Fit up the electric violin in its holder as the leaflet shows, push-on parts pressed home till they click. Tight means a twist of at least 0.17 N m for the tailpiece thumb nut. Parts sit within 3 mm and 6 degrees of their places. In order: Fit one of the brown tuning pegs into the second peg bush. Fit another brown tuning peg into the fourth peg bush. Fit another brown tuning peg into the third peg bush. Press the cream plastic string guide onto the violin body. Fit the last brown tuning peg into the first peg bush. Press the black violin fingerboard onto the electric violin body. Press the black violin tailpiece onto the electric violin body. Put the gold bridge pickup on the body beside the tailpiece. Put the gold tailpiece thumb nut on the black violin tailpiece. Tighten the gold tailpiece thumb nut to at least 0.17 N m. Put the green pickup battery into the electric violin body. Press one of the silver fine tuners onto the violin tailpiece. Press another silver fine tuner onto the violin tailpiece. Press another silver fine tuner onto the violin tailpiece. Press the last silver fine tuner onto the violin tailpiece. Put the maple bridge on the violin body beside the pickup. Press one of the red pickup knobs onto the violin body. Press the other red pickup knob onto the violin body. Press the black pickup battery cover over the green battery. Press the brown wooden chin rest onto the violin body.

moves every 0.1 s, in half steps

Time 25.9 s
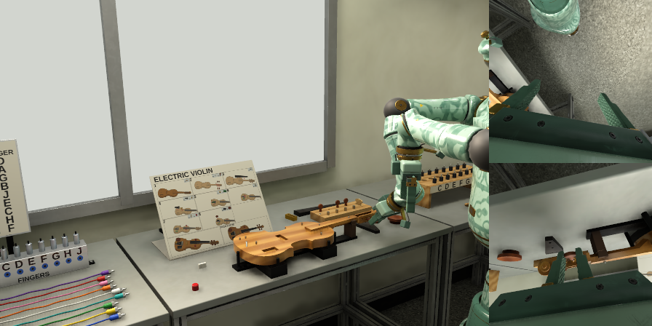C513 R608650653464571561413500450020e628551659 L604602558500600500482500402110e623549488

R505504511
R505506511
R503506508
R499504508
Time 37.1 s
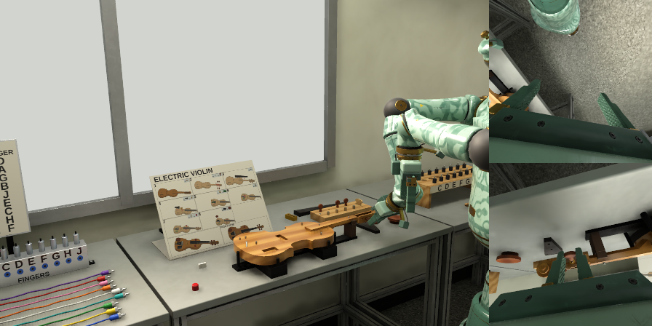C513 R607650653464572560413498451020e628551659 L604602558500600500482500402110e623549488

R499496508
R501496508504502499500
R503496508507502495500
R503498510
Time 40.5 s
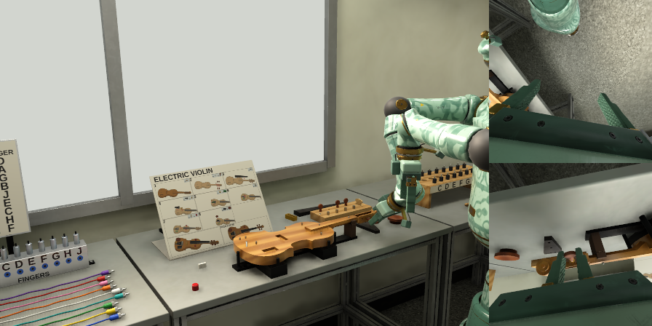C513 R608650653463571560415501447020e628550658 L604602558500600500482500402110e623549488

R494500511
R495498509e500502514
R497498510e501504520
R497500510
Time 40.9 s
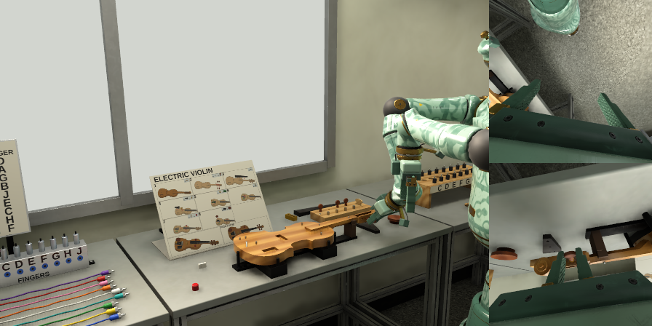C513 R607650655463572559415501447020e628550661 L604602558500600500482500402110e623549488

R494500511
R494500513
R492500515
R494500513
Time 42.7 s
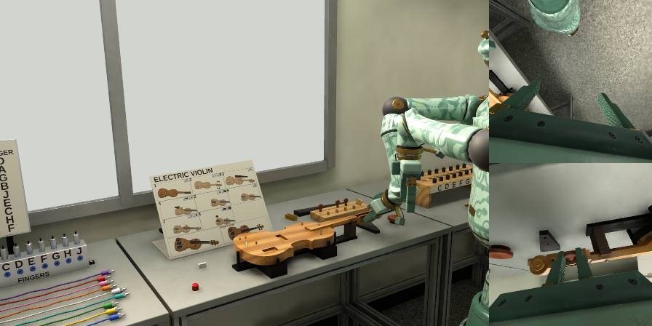C513 R605650659463572559415501447020e629550665 L604602558500600500481500402110e623549488

hold
R505500495
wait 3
R505500495
R505500493
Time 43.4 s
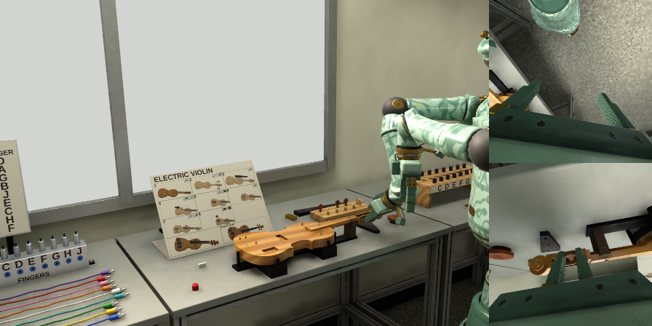C513 R605650658463572559415500447020e629550665 L604602558500600500481500402110e623549488

hold
R505500493498500498500
hold
hold
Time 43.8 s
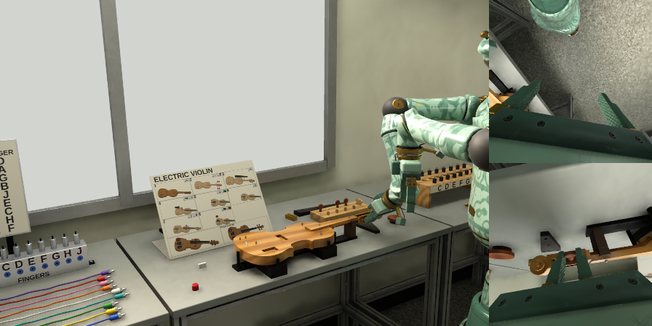C513 R605650658464572559415501447020e629551665 L604602558500600500482500402110e623549488

hold
R499500504
R494500513
R494500515
hold
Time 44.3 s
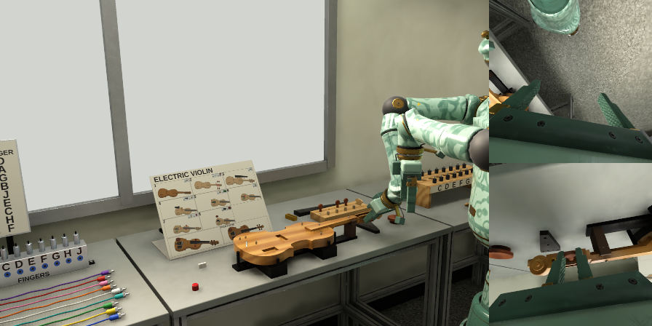C513 R605650659464573558415501447020e629550667 L604602558500600500482500402110e623549488

R499500504
R500500502
R500500500
R500500500500500500510
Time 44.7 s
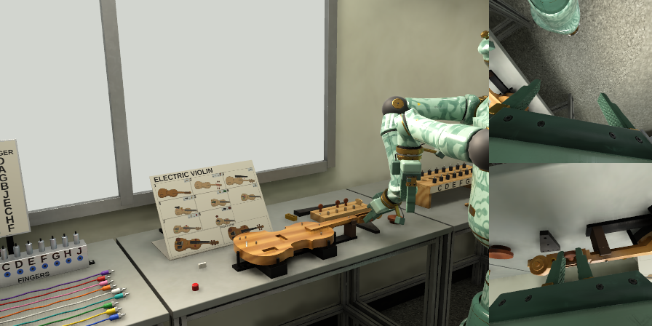C513 R605650659464573558415501447020e629550666 L604602558500600500482500402110e623549488

R500500502500500500507
hold
hold
R505496497
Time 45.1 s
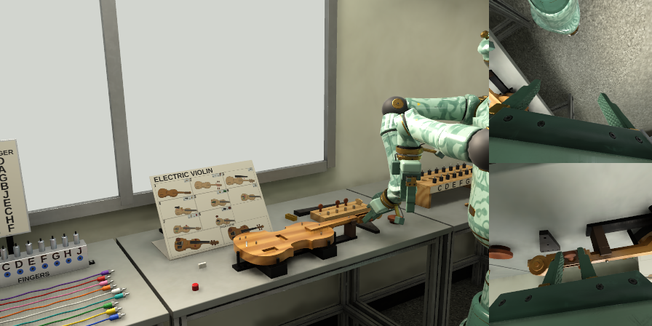C513 R605650659464573558415501447027e629550667 L604602558500600500481500402110e623549488

R510484485
R515468478500504502500
R509452495492518513500
R501444522484532526500
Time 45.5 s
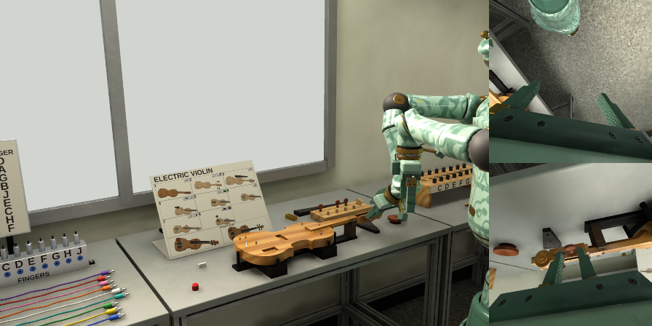C513 R607644657464573559413496451027e629546666 L604602558500600500481500402110e623549488

R492450543481542534500
R489460549479548537507
R489468549476550539500
R487472547476550539500
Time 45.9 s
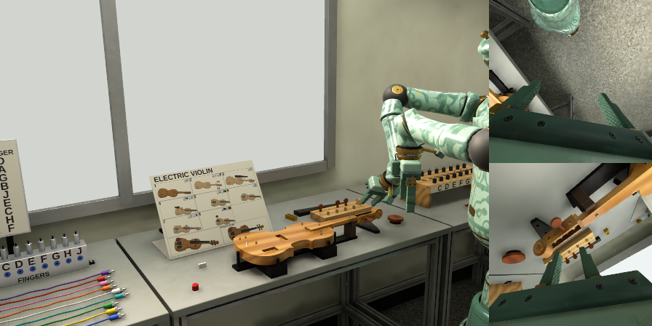C513 R605635666464573559407466485034e633540680 L604602558500600500481500402110e623549488

R487478547478550539500
R487482547478550539500e524512560
R490486545478548541500
R490490545478548539500
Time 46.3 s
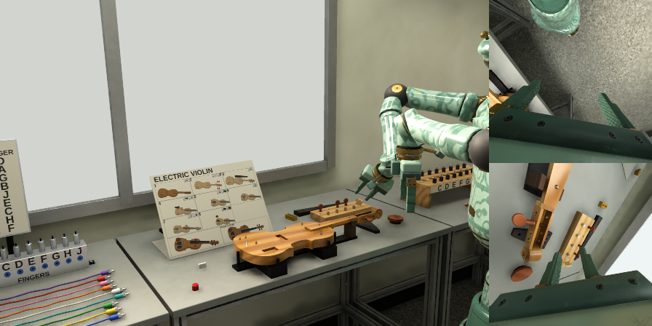C513 R602631676465572559423442526034e639542693 L604602558500600500482500402110e623549488

R488492545478548539500
R488494545478548541500
R490496545478548541500
R490500543478550539500
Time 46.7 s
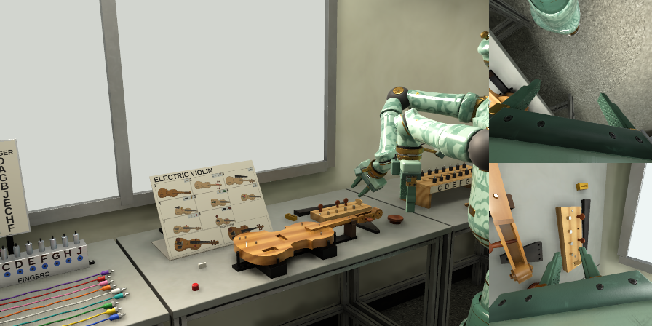C513 R599629686465572560458431559034e645545703 L604602558500600500482500402110e623549488

R490502543478550539500
R490502545478548541500
R488504545478548541500e524514528
R488506545478548539500e518506519
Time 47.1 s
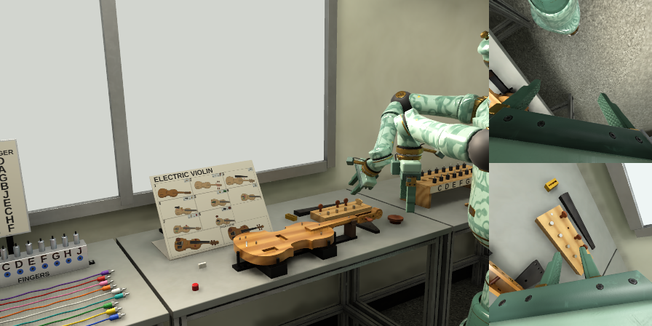C513 R597630695466572560505437578034e650550711 L604602558500600500482500402110e623549488

R488508545478548539500e516506516
R490510545478548541500e520510519
R489514547478548541500e518512517
R489518549478548541500e516514514
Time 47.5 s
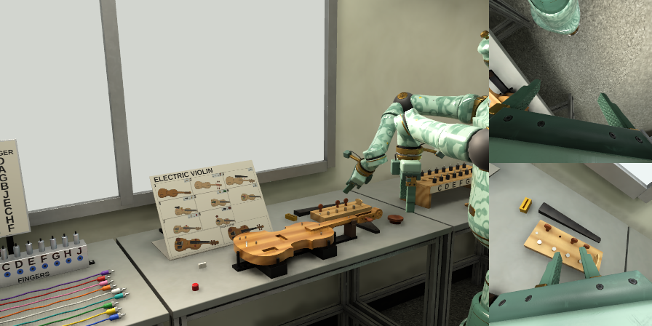C513 R594632704466572561544455578034e654552714 L604602558500600500482500402110e623549488

R487522551478548541500e512518512
R487524551478548539500e511522510
R487530549481546538500e513526510
R490534545483540534500e507528505
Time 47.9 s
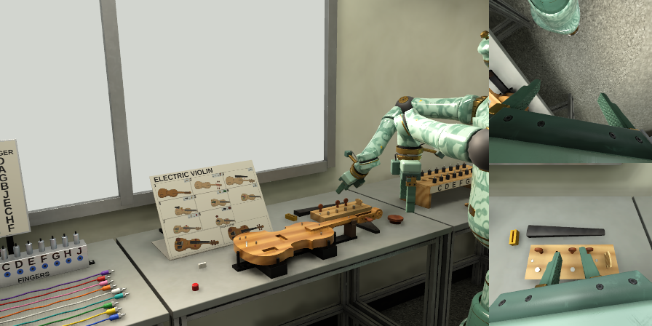C513 R591638716467572561581489557034e657557716 L604602558500600500481500402110e623549488

R494532527489524521500e502522500
R499526510495508509500e498514498
R500514500
R500506498
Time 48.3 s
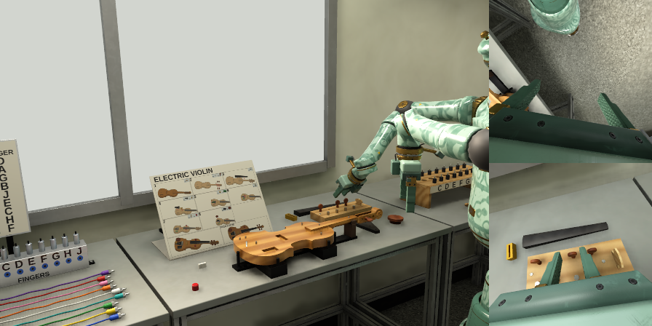C513 R590644720466572561588500548034e657560716 L604602558500600500482500402110e623549488

R502502500
R502502500
hold
hold
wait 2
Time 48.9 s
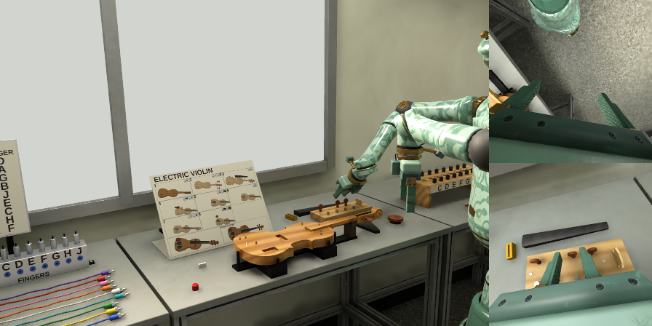C513 R590645720466572561588500548034e657560716 L604602558500600500482500402110e623549488

R497512504502502502500
R497526510e489512488
R496534512502502502500e488514486
R495532509e489516488
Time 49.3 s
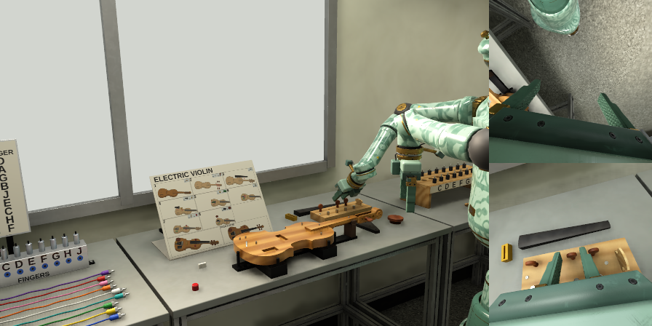C513 R589649722466570562588501547034e655563714 L604602558500600500482500402110e623549488

R497528506500500502500e495516493
R497518506
R499508504
hold
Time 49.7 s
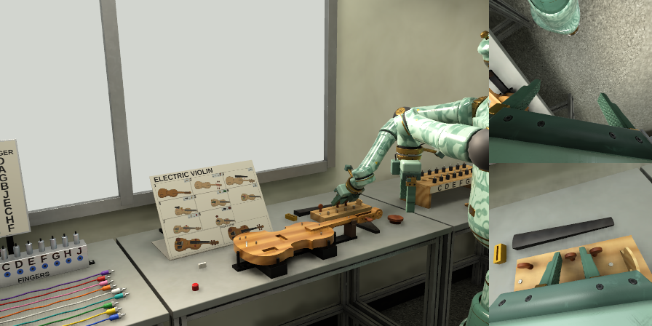C513 R588654723466570562588502547034e654566713 L604602558500600500481500402110e623549488

hold
R500498500500500500466
hold
hold
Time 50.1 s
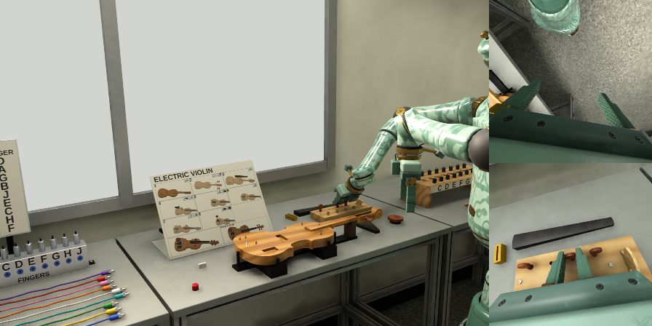C513 R588654723466570562588502547020e654566713 L604602558500600500482500402110e623549488

hold
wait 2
R502486498
R502470500
R500454500
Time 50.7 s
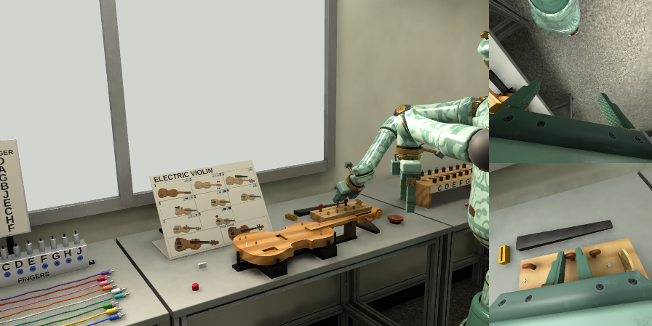C513 R589649723466570562588502547020e655564714 L604602558500600500482500402110e623549488

R500446500
R500438500500498498500
R502436498503494494500
R508434485511478481500e500444500
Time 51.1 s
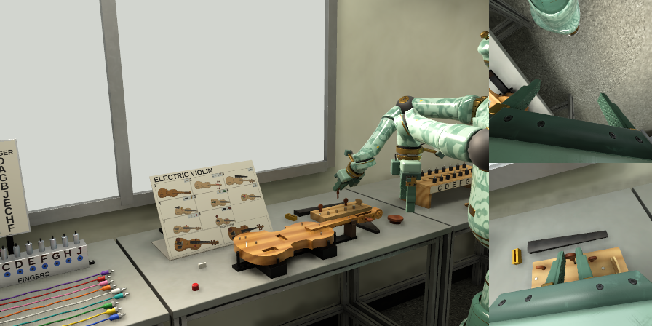C513 R589636722465570562586498551020e657555717 L604602558500600500482500402110e623549488

R515440466519464466500e493434491
R524458447524456459500
R529482435524454459500
R529494433524452457500
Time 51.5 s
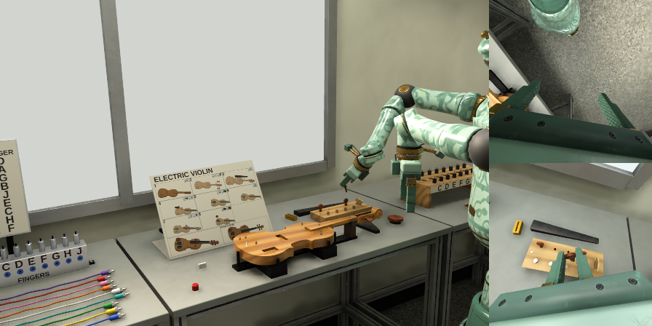C513 R594629711465570562560466572020e654544714 L604602558500600500482500402110e623549488

R529498435522452457500
R529500437522454457500
R527500439522454459500
R525500439524452459500
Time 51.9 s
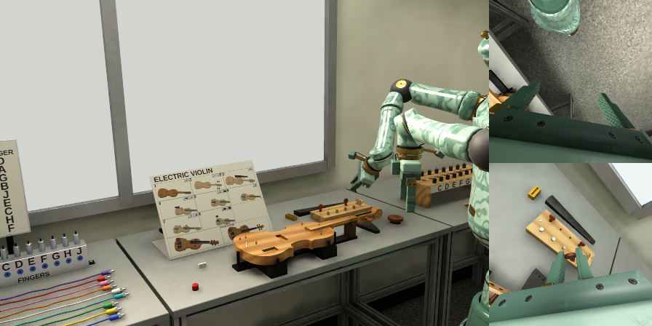C513 R600629697465570562518440578020e647538705 L604602558500600500482500402110e623549488

R526500441522454457500
R526500445522454457500e472482452
R524500445522454459500e474486452
R524500445522454459500e475490450
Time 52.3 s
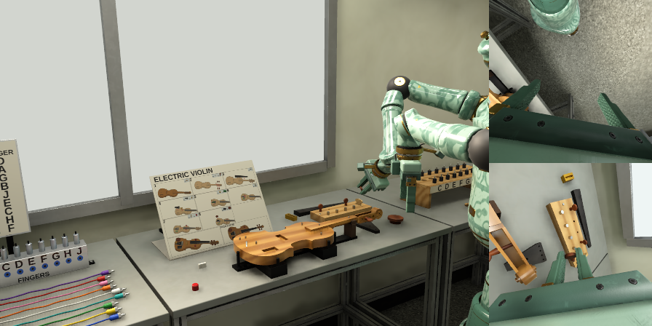C513 R605629685465570562471429564020e641534694 L604602558500600500482500402110e623549488

R524498445522454459500e477490448
R526498445522454459500
R526500443522452459500
R524500443522452459500
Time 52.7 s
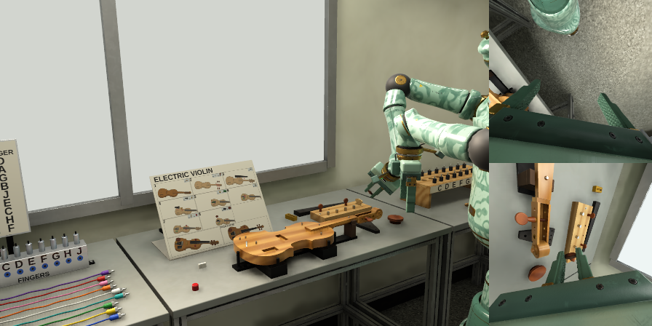C513 R610629673465570562431436535020e636531681 L604602558500600500482500402110e623549488

R524500443522454459500
R526500441522454459500
R529502439522454459500
R529512439522454459500
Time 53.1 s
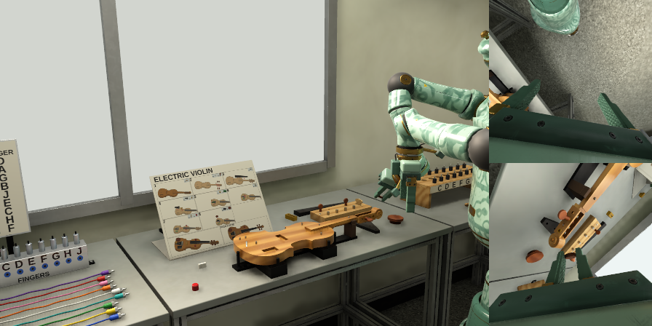C513 R616630660465571562409458497020e633529665 L604602558500600500482500402110e623549488

R526524441522452459500e488524438
R520548454522452461500e483556463 Le500502500
R514568474522456461500e482578481
R503570494519462466500e486574496
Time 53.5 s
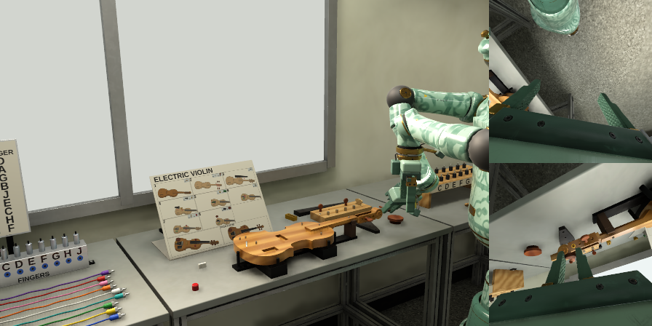C513 R619639652466570562407486465020e630540656 L604602558500600500482500402110e623549488

R497562506513470476500e491562505
R497546510506482487500e496548516
R497526510e498526516
R497512508e500518516
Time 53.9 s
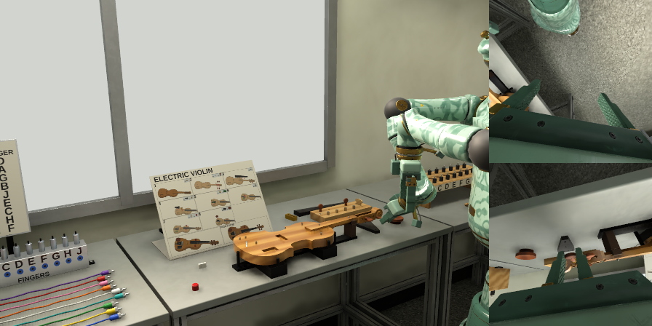C513 R618650654465571562413500451020e628550657 L604602558500600500482500402110e623549488

R499506504e499508508
R500502502500500500500e500502502
hold
hold
hold
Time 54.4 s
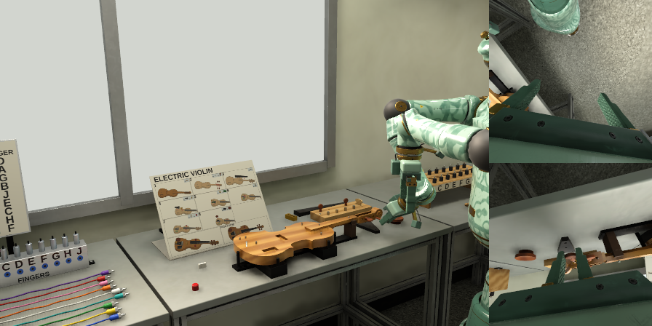C513 R618651654465571562413500451020e628552659 L604602558500600500482500402110e623550488

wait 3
R500498500
R498498502500502500500
R495498503502504500500
R497498504
R497498504
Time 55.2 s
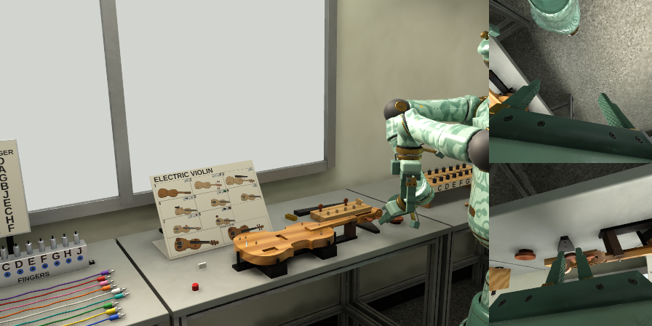C513 R617650655466570563412500453020e628552659 L604602558500600500482500402110e623550488

R497500508
R496500512
R496500512e501504518
R495498509
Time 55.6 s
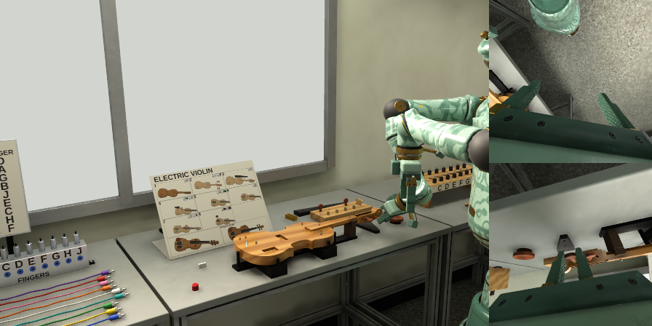C513 R617650657466570563412500453020e628552661 L604602558500600500481500402110e623550488

R495500509
R497500510
R495498509
R494498511e501502518
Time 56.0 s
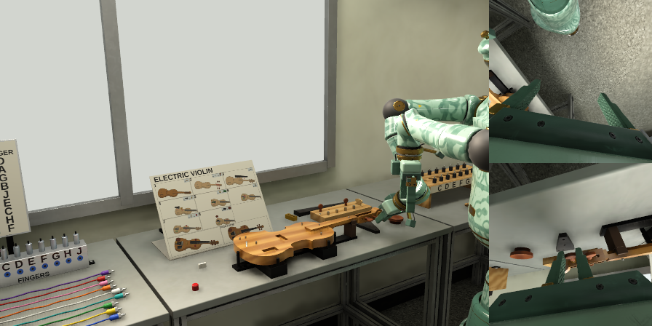C513 R615650659466570563412500453020e629551663 L604602558500600500482500402110e623549488

R494498511
R494500513
R494500513
R494498513
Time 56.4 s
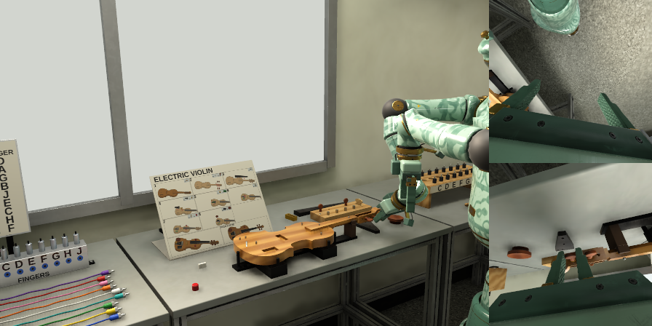C513 R614650660466570563412500453020e629552666 L604602558500600500482500402110e623549488

R492498515
R492500517e502504516
R489500521
R492500517
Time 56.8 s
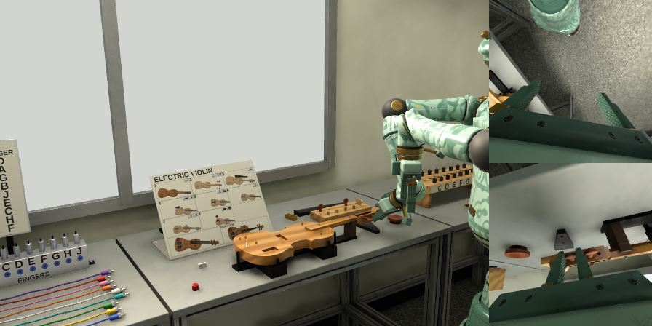C513 R613650662466570563412500453020e629552668 L604602558500600500482500402110e623550488

hold
hold
R497500508
R497500504
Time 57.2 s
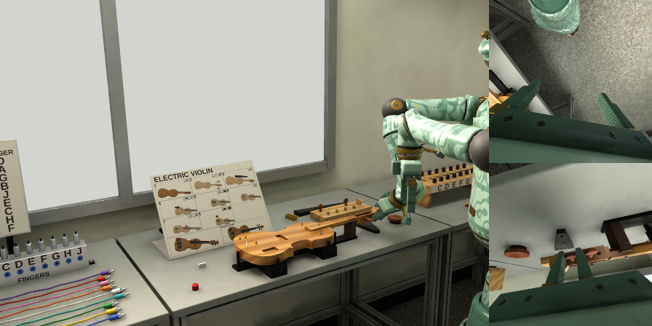C513 R613650662467571562412500453020e629552669 L604602558500600500482500402110e623550488

R500500502
hold
hold
R503500496498500500500
R505500493
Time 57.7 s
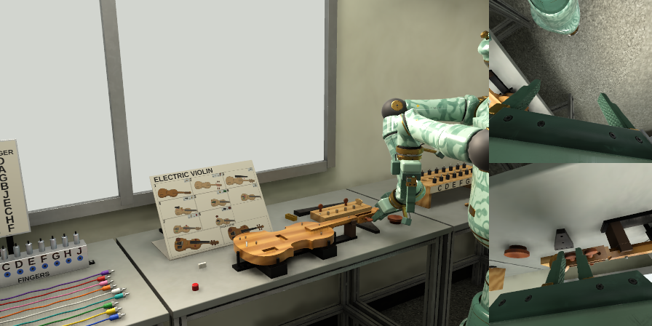C513 R613650662466570562412500453020e629552668 L604602558500600500481500402110e623550488

R505500491498500498500
hold
R503500496
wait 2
R503500494
R505500493
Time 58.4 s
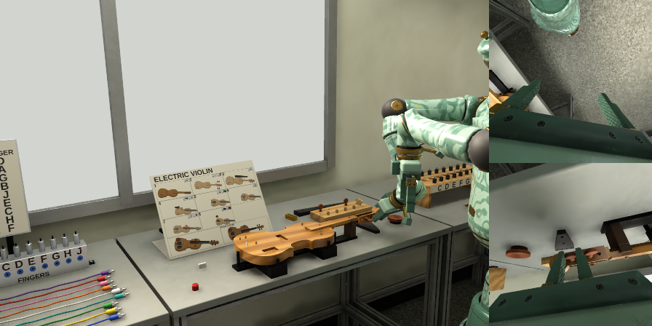C513 R614650662467571563412500453020e629552668 L604602558500600500481500402110e623550488

hold
hold
hold
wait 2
R497500504
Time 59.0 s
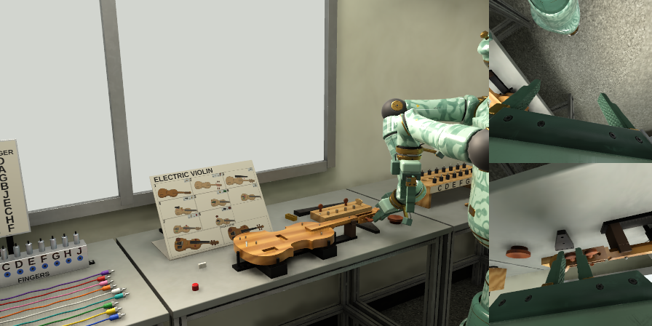C513 R614650661467571562412500453020e629552668 L604602558500600500482500402110e623550488

R494500513
R494500513
hold
R497500504
R500500500
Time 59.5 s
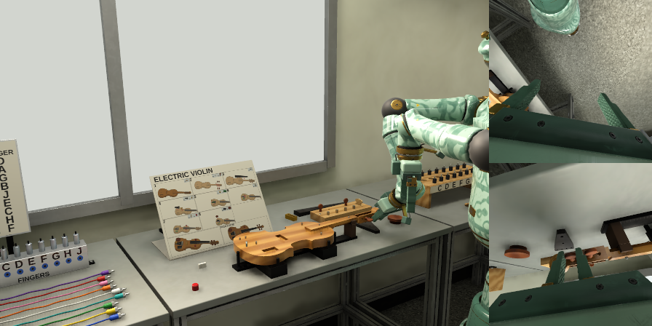C513 R613650662467572562412500453020e629552669 L604602558500600500482500402110e623550488

hold
R500500500500500500510
R500500502500500500507
hold
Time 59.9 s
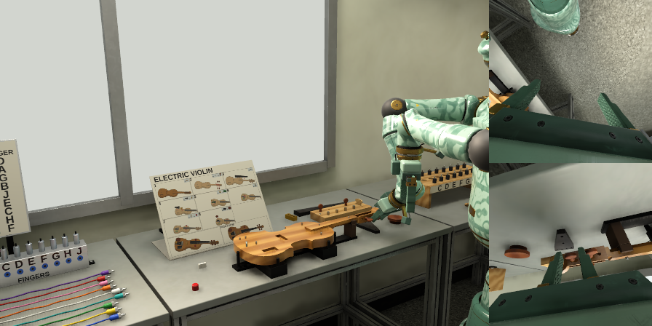C513 R613650663467571562412500453027e629552669 L604602558500600500481500402110e623550488

hold
R503496496
R508484483
R511470475500504502500
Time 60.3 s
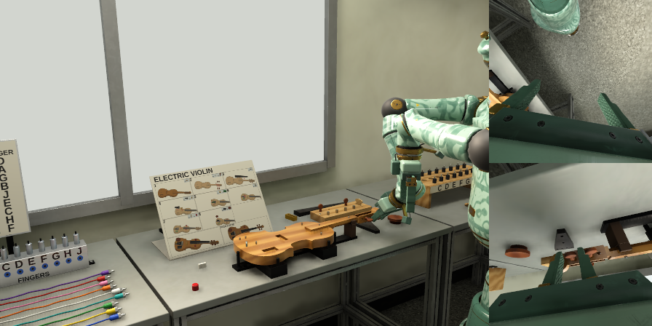C513 R614649661467571562412500453027e629551668 L604602558500600500482500402110e623550488

R497460494494516513500
R479456517488530529500
R467464536485540538500
R464476541484544542507
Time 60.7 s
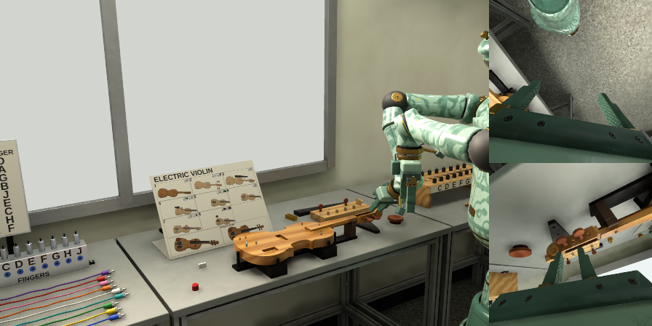C513 R610641663467570563406481471027e631546673 L604602558500600500481500402110e623550488

R466482542484546544500e512508546
R468486538484546546500e512512544
R469490536484544546500e512514542
R469492536484544546500e511514534
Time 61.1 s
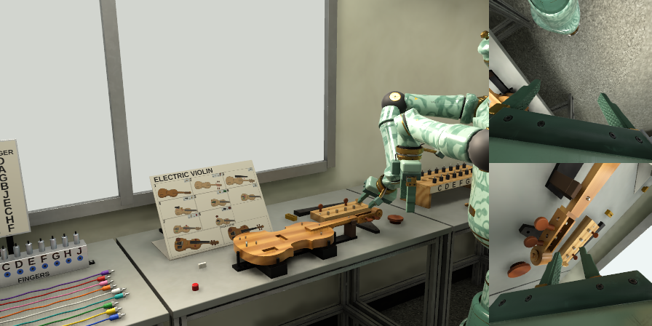C513 R603638672466567566414449507034e633548683 L604602558500600500482500402110e623550488

R471494534482542546500e512516532
R471492534481542548500e513516534
R473496533481542548500
R473496533481542548500
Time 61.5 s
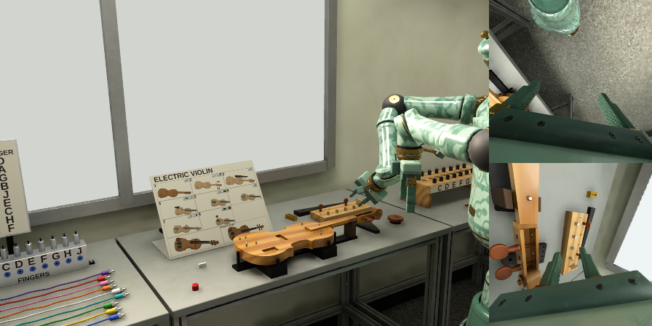C513 R597637679464564568444427540034e636551690 L604602558500600500482500402110e623550488

R471498532481540548500e509512519
R473498533483540548500e503504506
R474498531481540550500e500500500
R472500530481540550500e502502502
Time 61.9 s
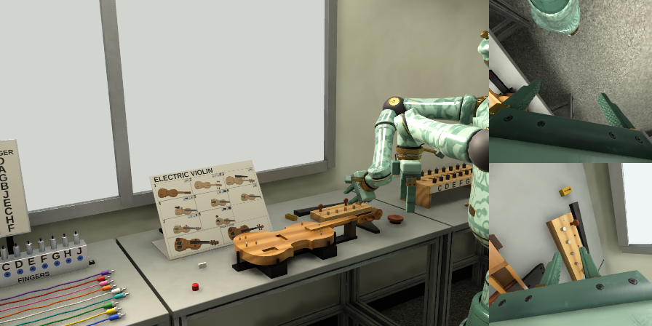C513 R591636685463561570482421559034e637553692 L604602558500600500482500402110e623550488

R471500532481538550500e502502502
R473502533479538550500e501504504
R471502532479536550500e501506504
R471502534479536550500e501510504
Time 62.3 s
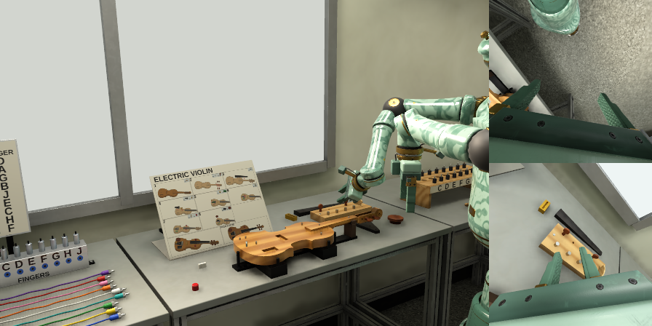C513 R584637693461558572534436569034e637554693 L604602558500600500481500402110e623550488

R469504536479538552500e502512502
R469506536479536552500e500514500
R467508538479534552500e498520498
R464512539479534552500e500522498
